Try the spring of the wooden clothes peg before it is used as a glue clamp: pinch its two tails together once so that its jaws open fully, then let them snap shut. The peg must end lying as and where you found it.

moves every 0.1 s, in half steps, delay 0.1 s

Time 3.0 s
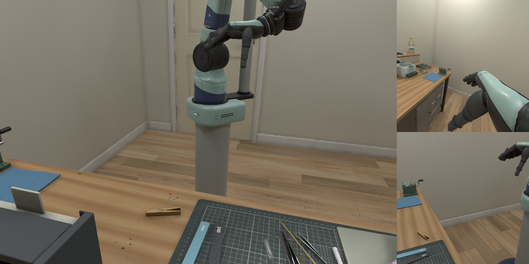C523 R520525450455580461411461523096t515488623i521606624m504606625r487607622l472604602e525443533

hold
Rm500498500
Ri498500500m500481499r500489501l500498501
Ri496500500m500456485r500458494l502476507
Ri495500500m502445462r502437467l506446496
Rm502460457r503450448l507440468
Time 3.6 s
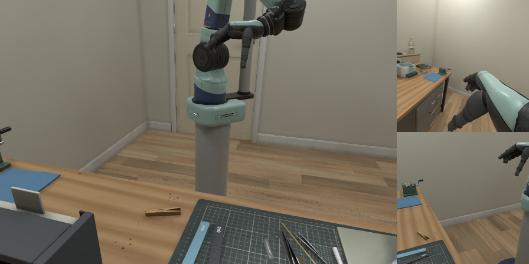C523 R520525450455580461411461523085t515488623i518605624m504571617r487576620l473588608e525443533

Ri498500500m502483470l505463455
Rr501497480l501490465
Rm500499494l500500486
Rt500501500i500499500m500500495r500501495l500501494
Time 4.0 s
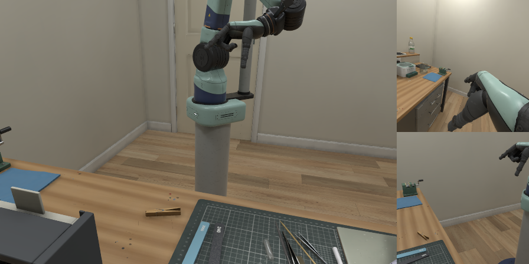C523 R520525450455580461411460523072t515488623i515605624m506543578r490539570l478539563e525443533

R496502493502496499500t500512501i500489501
R491504476502488499500t500515501i500487501
R482510457505478496500t500513499i500485495
R474516438507468496500t500511493i500486487
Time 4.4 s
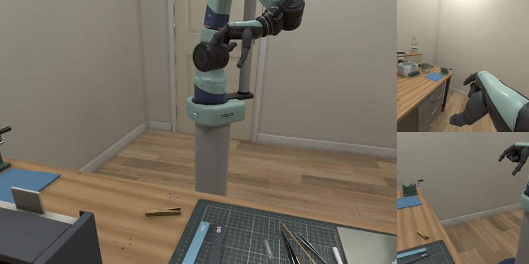C523 R518525446458581459409461516050t515502624i515590624m506543574r490540566l479539560e525443533

R470520426509462495500t500513484i500487483
R468524422509458495500t501510485i501490489
R468526422508458494500t501510489i501490495
R467530423508458494500t501511496i501491499
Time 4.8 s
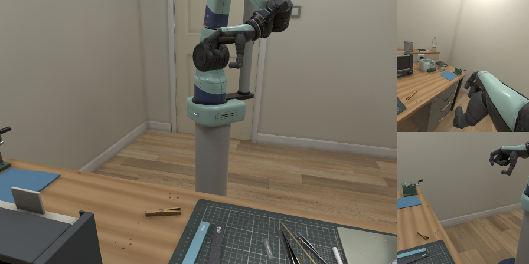C523 R514529434469584456407463495029t516515609i516576608m506543574r490540566l479539560e524443533

R466532422508458494500t501507499i501495500
R467534423509456495500t500502500i500498500
R467534423509456495500i500499500
R467536423508458494500t500500499
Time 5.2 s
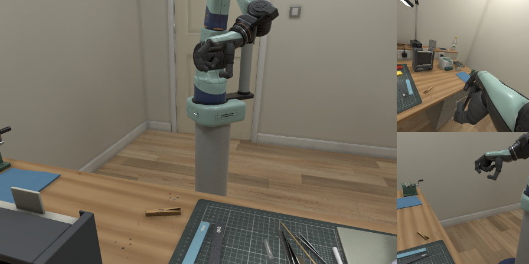C523 R509535420484588455411467469018t517523607i517569608m506543574r490540566l479539560e523444530

R468538425508458494500i500498499
R468540425508458494500t500505499i501494498m500500498r500500498l500500498
R467542426506458495500t500502500i500498499m500501500r500500499l501500500e511516441
R468544425506458495500t500505499i500496499m500500498r500500498l500500498e510520431
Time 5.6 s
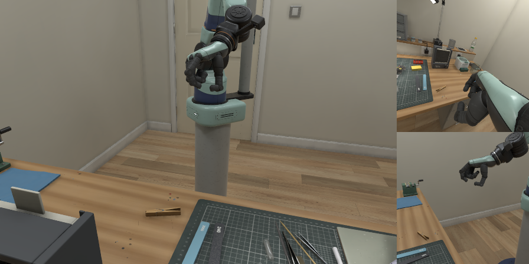C523 R504542407498590457420473446014t517525606i518565607m506543573r490540565l478539559e523445523

R470546426508458494500t500500501i499503501m500500501r500500501l500500501e507526424
R470546426508456494500e492530418
R472546432509458495500t500498501m500500502e458528423
R473546439509462495500e419526432
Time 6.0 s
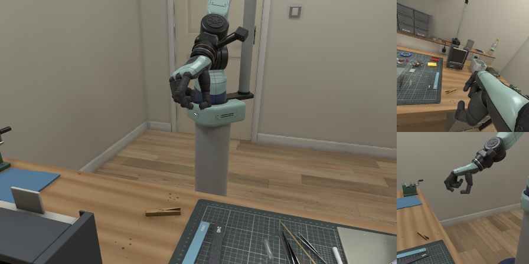C523 R499551394512592463437478426014t517527607i517567607m506543574r490540566l478539559e524449510

R477542441508466494500e390526441
R477544438506464495500e377534441
R476548434506462495500e385546437
R475554432508460494500e397558433
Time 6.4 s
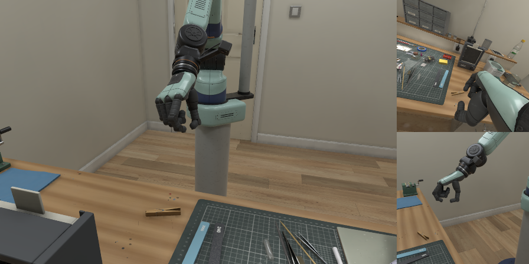C523 R494561383522594473457485411015t517526607i517568608m506543574r490540566l478539560e504457495

R475558432508460494500e414566429
R477562436508458494500e428574427
R480566439508458494500
R484570443508458494500
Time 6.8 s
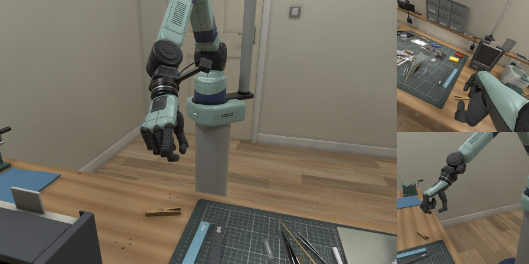C523 R491570373530594484478491403015t517526607i517568608m506543574r490540566l478539560e494466485

R486574449508460494500
R492570462508464494500
R495562473506470495500
R500550484505476496500
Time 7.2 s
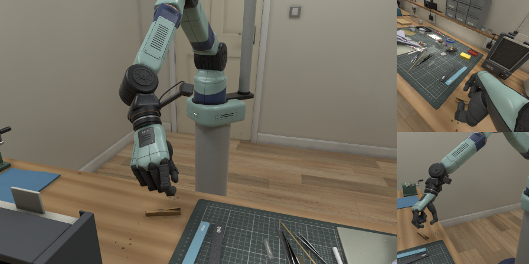C523 R489584365536593498504497400015t517526607i517568608m506543574r490540566l478539560e484485470

R504538492503482497500
R503522497
hold
hold
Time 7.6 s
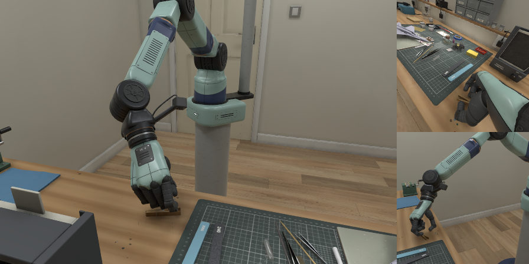C523 R490589364537593503512498401015t517526607i517568608m506543574r490540566l478539560e482491467

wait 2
R500500500
R499504498
R500510497500498500500
R500512497
R500514497
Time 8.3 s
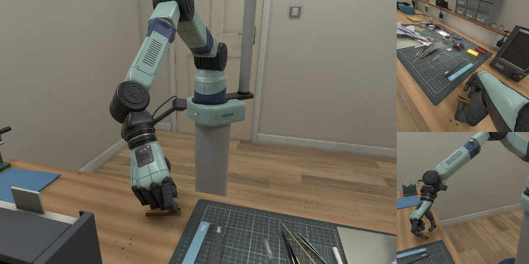C523 R490590363537593503512498401015t517526607i517568608m506543574r490540566l478539560e482492467

R500514497
R500516497
R500514497
R499514498
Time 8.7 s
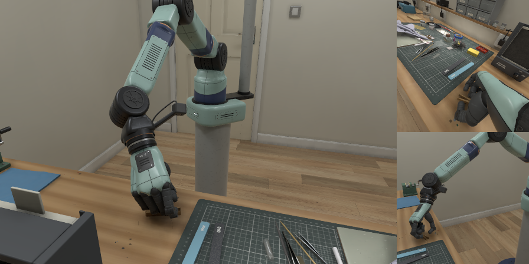C523 R490592363537593503513498401015t517526607i517568608m506543574r490540566l478539560e482494466

R499514498500498500500
R499512498
R499510498
R499508498
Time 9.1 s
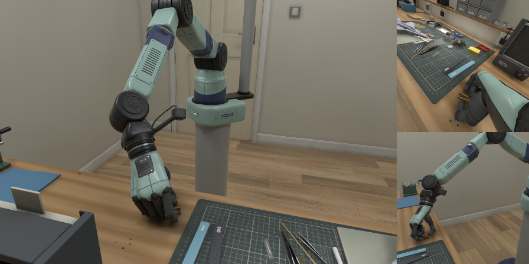C523 R490595363537593503513498401015t517526607i517568608m506543574r490540566l478539560e481496465

R499506498
R499506498
R500506497
R500500500
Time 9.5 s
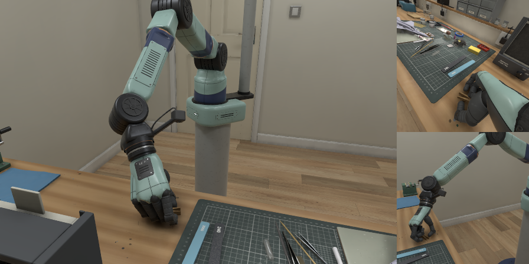C523 R489595362537593503513498401015t518526606i517568608m506543574r490540566l478539560e481497465

hold
hold
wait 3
R501500502t500505500i500495500
R503498503
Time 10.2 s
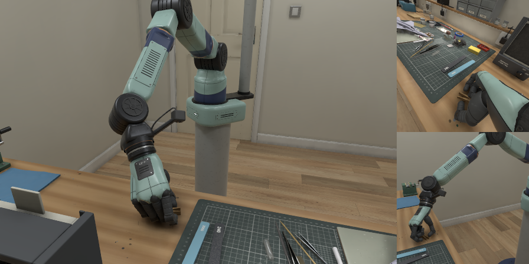C523 R489595362537593503513498401015t517526606i517568608m506543574r490540566l478539560e481496465

Ri500495500
Rt500502500i500495500
Ri500495500
Rt500502500i500495500
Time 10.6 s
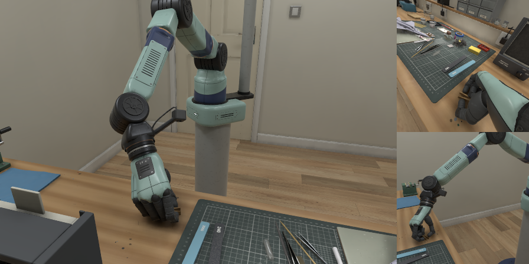C523 R490595363537593503513498401007t517531607i518562608m506543574r490540566l478539560e481496465

Rt500503500i500495500
Rt500504500i500495500
Rt501501499i501497499
Rt501507496i502493495m500500498r500500498l500500498
